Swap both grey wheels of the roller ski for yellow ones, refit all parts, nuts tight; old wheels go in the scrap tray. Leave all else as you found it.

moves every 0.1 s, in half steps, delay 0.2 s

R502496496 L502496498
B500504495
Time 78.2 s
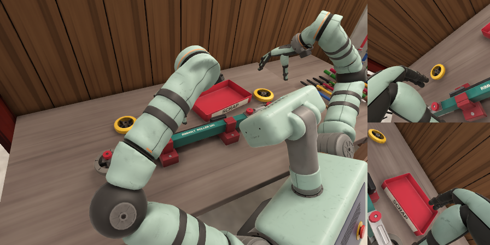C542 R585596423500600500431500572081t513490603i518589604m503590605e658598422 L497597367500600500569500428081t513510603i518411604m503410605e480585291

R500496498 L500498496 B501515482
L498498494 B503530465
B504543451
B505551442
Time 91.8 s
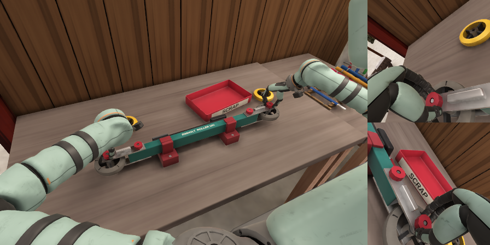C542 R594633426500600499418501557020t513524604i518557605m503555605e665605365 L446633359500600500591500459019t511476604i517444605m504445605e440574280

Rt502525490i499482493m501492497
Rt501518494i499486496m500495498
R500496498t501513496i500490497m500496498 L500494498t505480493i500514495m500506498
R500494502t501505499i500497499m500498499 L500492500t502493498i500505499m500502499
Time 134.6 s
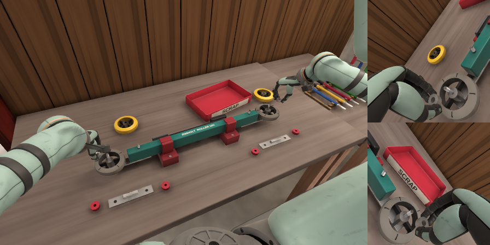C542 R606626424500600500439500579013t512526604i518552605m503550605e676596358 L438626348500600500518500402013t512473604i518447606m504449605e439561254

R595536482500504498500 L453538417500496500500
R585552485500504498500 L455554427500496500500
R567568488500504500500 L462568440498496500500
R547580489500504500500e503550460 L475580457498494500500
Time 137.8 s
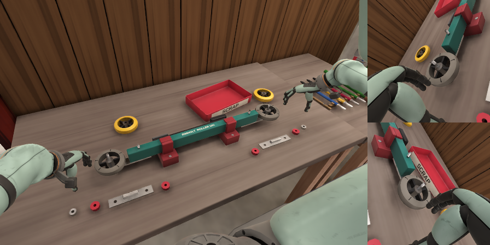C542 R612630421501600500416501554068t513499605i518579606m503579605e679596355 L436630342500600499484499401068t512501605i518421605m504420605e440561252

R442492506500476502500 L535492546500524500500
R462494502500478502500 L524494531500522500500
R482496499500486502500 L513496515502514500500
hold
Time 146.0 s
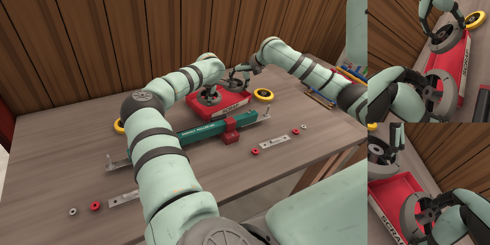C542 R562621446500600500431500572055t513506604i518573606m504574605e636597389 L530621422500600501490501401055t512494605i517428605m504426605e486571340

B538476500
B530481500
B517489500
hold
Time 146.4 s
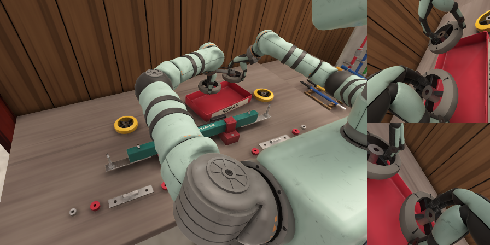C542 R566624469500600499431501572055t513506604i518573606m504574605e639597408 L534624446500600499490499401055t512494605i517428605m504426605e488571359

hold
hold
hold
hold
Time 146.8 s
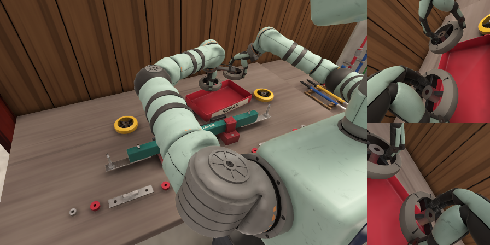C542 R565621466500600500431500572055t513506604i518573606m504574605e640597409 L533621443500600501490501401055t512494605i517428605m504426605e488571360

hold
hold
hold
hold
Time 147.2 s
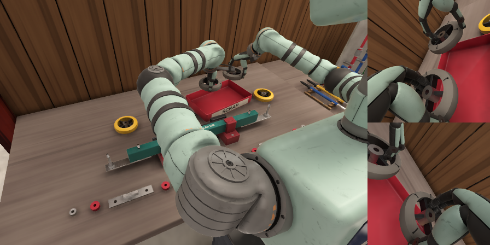C542 R566623469500600499431500572055t513506604i518573606m504574605e640597409 L534623445500600500490500401055t512494605i517428605m504426605e488571361

hold
R500512500 L500512498
R500528500502500500500 L500530500
R500550498 L500550498
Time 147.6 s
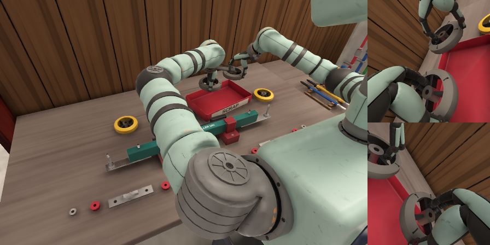C542 R566624468500600500431500572055t513506604i518573606m504574605e640597409 L534624445500600500490500401055t512494605i517428605m504426605e488572361

R500564496502500500500 L500564496
R500564496 L500564496
R498558496504498500500 L498556496
R500550496 L500550494
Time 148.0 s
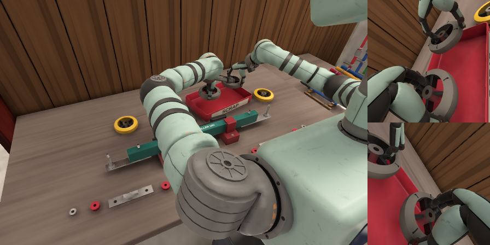C542 R566637468500600501431500572055t513506604i518573606m504574605e640604407 L534637445500600500490500401055t512494605i517428605m504426605e490580361

R500542494 L500544496
R500536496 L500536496
R500530498 L500528496
R500522496 L498524496
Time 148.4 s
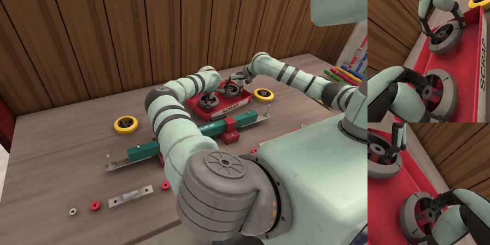C542 R566648468500600502430499571055t513506604i518573606m504574605e639609404 L534648445500600500490500401055t512494605i517428605m504426605e492587360

R500516496 L500518496
R500510496 L500510496
R500504496 L500504496
hold
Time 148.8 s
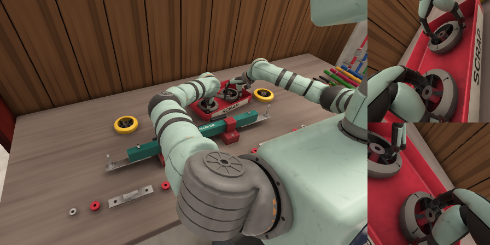C542 R566653468500600502430499571055t513506604i518573606m504574605e638611403 L534653445500600500490500401055t512494605i517428605m504426605e494590360

Rt501521498i502489500m497491499
hold
R498498498
R498500498t501516499i501492500m499493499 Lt500484499i501510500m499506500
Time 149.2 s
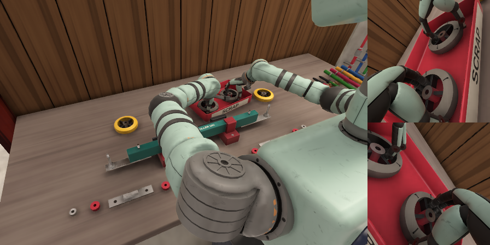C542 R566653468500600502430499571055t513506604i518573606m503574605e638611403 L534653445500600500490500401055t512494605i517428605m504426605e494590360

R500498498t500505500i501497500m500498500 Lt500495500i501503500m500502500
Rt500499500i500501500m500501500 Lt500501500i500499500m500499500
R500496498t500499500i500501500m500501500 L500496496t500501500i500499500m500499500
R500492498t500499500i500502500m500502500 L500492496t500501500i500498500m500498500
R500488496t500498500i501503500m500503500 L498488498t500502500i500498500m500497500
R500484496t500494500i501506500m499506500 L498484498t500504500i500494500m499495500
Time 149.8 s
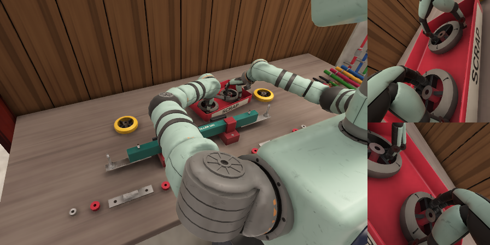C542 R566653468500600502430499571059t513504604i517575606m504576605e638611403 L534653445500600500490500401059t512497605i517426605m504424605e494590360

R500476496i501506500 L500476496t500505500
R498468496t500497500i500503500m500501500 L500468494t500503500i500497500m500498500e496480502
R498458498i500499500 L500460496e494474504
R504452498500504500500 L496454496
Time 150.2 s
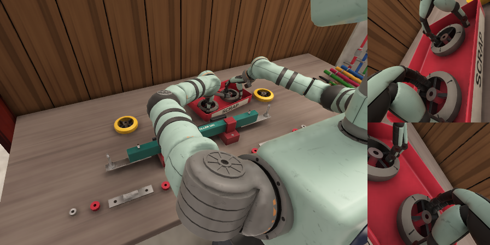C542 R566649468500600502430499571071t513498604i518581606m503581605e639609404 L534649445500600500490500401069t512501605i517420605m503420605e492587360

R524456498498520500500 L477456489500496500500i501500500
R548462499498536500500 L455462479500494500500
R574478499500548500500 L430476470500492500500
R594490500500554500500 L414490465500490498500
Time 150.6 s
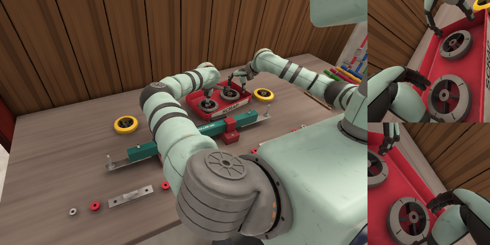C542 R571640469500600501441499581069t513499604i518579606m503580605e644606405 L529640443500600500492500400069t512501605i518420605m504420605e486581359

R602496500498556500500 L405496462500490498500
R600502500498558500500 L403498462498490500500e439492458
R592514502500558498500 L406498464498490500500e447490457
R578526501498556498500 L406498464500488500500e449492455
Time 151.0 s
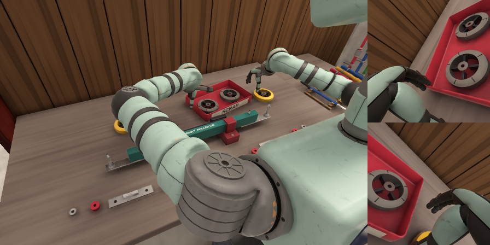C542 R593640469500600501480499598069t513499604i518579606m503580605e657605400 L509639436500600500500500400069t512501605i518420605m504420605e471579350

R548530499498550500500 L405498462500488500500
R522530499500544500500 L405498462498488500500
R506516498500526498500 L406496464500488500500
R500502498500508498500 L406498464500488500500
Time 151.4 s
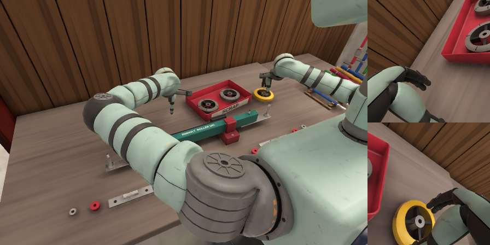C542 R605646469499600500519500598069t513499604i518579606m503580605e658608398 L488639428500600500509500400069t512501605i518420605m504420605e459578339

L405498462498490502500
L407496462500490502500
L408498464500488500500
L410502466500488500500e482494463
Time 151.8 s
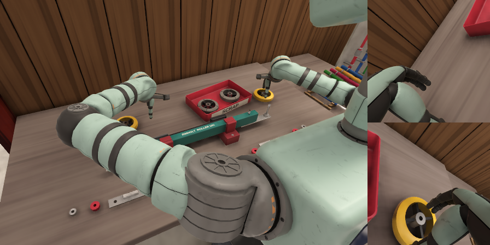C542 R605647469500600500522500597069t513499604i518579606m503580605e657609398 L466639420500600500517500402069t512501605i518420605m504420605e451576327

L418514467500490500500e488500473
L430524472500492500500
L457530481500492500500
L483528491500492502500
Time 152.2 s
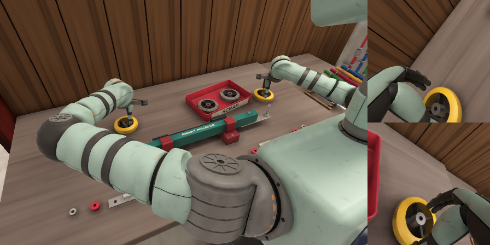C542 R605647469500600500522500598069t513499604i518579606m503580605e657608398 L448643414501600500525500403069t512501605i518420605m504420605e448577320

R502498498 L498514498
L500502498500498500500
hold
hold
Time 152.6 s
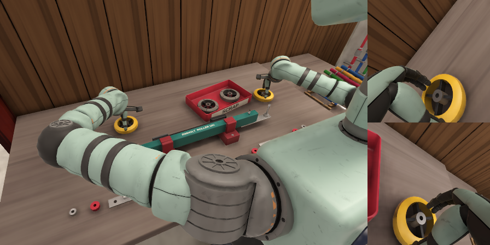C542 R605647469500600500522500598069t513499604i518579606m503580605e657609398 L446647413500600500528500404069t512501605i518420605m504420605e448579320

hold
L502498498
hold
R500496500
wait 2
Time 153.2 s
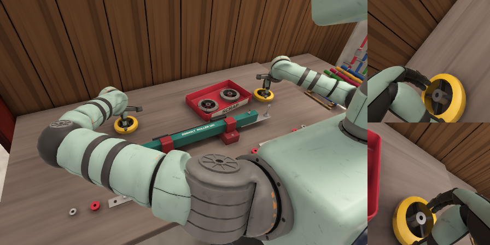C542 R605647469500600500522500598069t513499604i518579606m503580605e657609398 L446647413500600500529500404069t512501605i518420605m504420605e448579320

R502498498
hold
R502502498 L502502500
R500514500 L504512502
R500522500 L504520500498502502500
R500524498 L504526500
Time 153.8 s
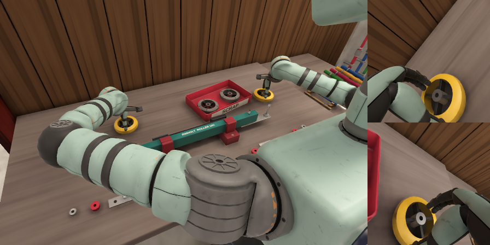C542 R605648470500600500522500598069t513499604i518579606m503580605e657609398 L446648413500600500529500404069t512501605i518420605m504420605e449580321

R500522498 L502522498500500500500
R502516498 L500514498
R502506498 L502506498
Lm499500500
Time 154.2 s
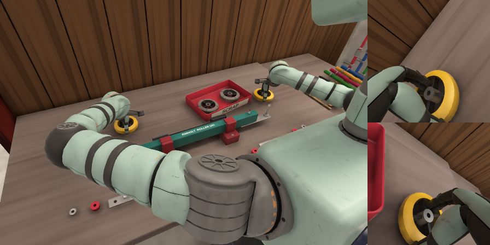C542 R605654470500600500522500598069t513499604i518579606m503580605e656611397 L446653413500600499528499404069t512501605i518420605m504420605e449583322

R500498498 L502498498
hold
hold
hold
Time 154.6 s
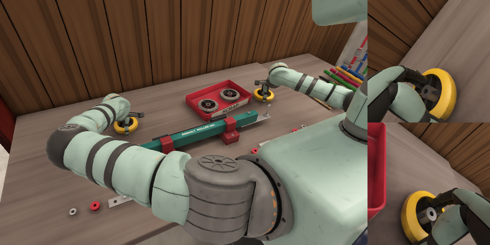C542 R605654470500600500522500598069t513499604i518579606m504580605e656611397 L446654413500600500528500404069t512501605i518420605m503420605e450583322

Lm500501500
Ri500501499 L502498500
L504498500i499500500
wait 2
Rm500500499
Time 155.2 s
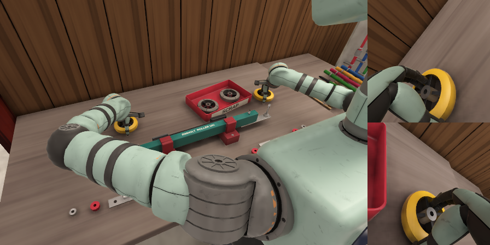C542 R605655470500600500522500598069t513499604i518580605m504580605e656611397 L446654414500600499528500404068t512501605i517420605m503421605e450583322

Rt500503500i500495501m500497500 Lt501498500i501503500m500503500
Rt500508500i500489501m500492500 Lt501493500i501508500m500508500
Rt500512500i500487500m500488500 Lt500489500i500512500m500512500
Rt500501500i500499500m500501500 Lt500489500i500499500m500499500
Rt500507501i500498501m500501500 Lt500497500i500501500m500500499
Rt501516500i500493500m500499499 Lt500489500i500506500m500502499
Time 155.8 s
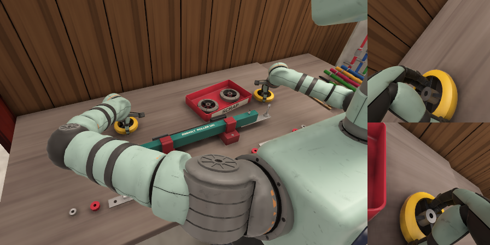C542 R605655470500600500522500598058t513503604i518573605m504573605e656611397 L447654414500600499528500404058t513497605i517426605m503427606e450583322

Rt501520499i500488500m500495499 Lt501484499i500515500m500509499
Rt501518499 Lt501482499
Rt501520498i500486499m499491499 Lt501480498i500515499m500510499
R502494498 L500492498t501479498
R502488498 L500486498
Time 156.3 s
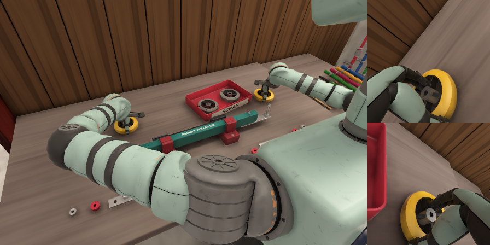C542 R605654470500600500522500598056t513506605i517573606m504575605e656611397 L446654414500600499528500404055t513495605i517427606m504427605e450583322

R500480498 L502480498
R500470498502498502500 L502472496
R500458496502490502500 L502460496
R502446494500480500500 L502448494
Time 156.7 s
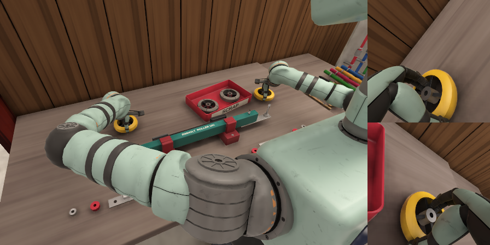C542 R605651470500600500521500598055t513506605i517573606m504574605e657610397 L446651414500600499528499404055t513495605i517428605m504427605e449581321

R499426488500474500500 L505432486
R497410478500470500500 L504418474
R491408458500468500500 L507416457
R486416441500468500500 L510424439e485446449
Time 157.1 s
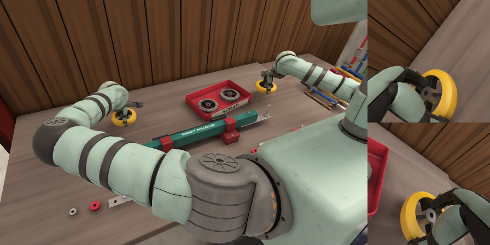C542 R604637468500600500503500600055t513506605i517573606m504574605e662603397 L447637411500600500528500404055t513495605i517428605m504427605e446574317

R484438431500468500500 L513438425
R483462427498468500500 L515454415
R486480439498472500500 L515470417
R489490459500476500500 L513482423
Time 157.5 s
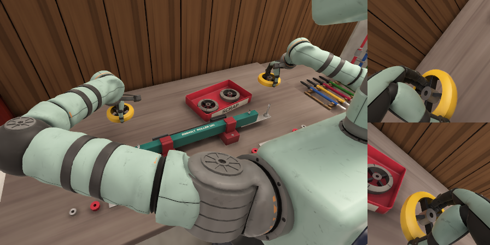C542 R601624454500600500478500598055t513506605i517573606m504574605e670597395 L449624396499600500528500404055t513495605i517428605m504427605e443563302

R495496480500486500500 L510492441
L508496461
L505496480
R502496498
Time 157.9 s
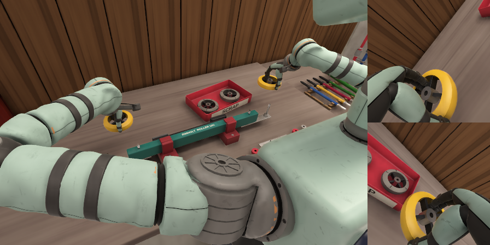C542 R599623448500600501467500595055t513506605i517573606m504574605e672596394 L452622383500600500528500404055t513495605i517428605m504427605e443559290

hold
hold
hold
B492505500
B480513500
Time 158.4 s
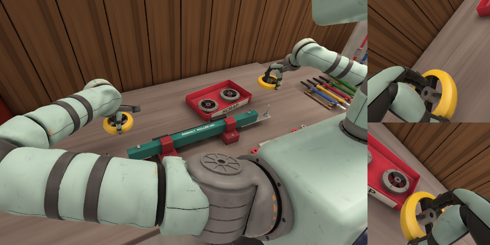C542 R599623448500600500468500595055t513506605i517573606m504574605e672596394 L452622382500600499528499404055t513495605i517428605m504427605e443559289

B468521500
B460526500
B459527500
Rt500520498i501487499m499493500 B465524500
